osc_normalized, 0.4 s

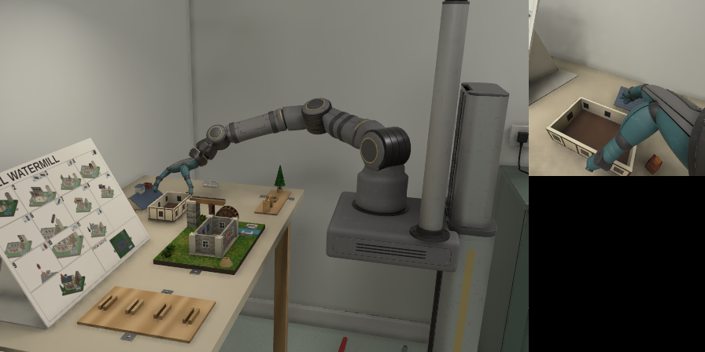R 665 -6 64, -1 60 -80, 100 2 0, 81, tips 13 -18 99, 18 96 100, 4 96 102. Base. Camera 29 1315 566, 25 -92 -30, -97 -26 1

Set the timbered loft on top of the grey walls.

[-0.003, 0.099, -0.126, 0.000, 0.000, 0.000, -1.00, 0.000, 0.000, 0.000, 0.000, 0.000, 0.000, 0.000, 0.000, 0.000, 0.000, 0.000, 0.000]
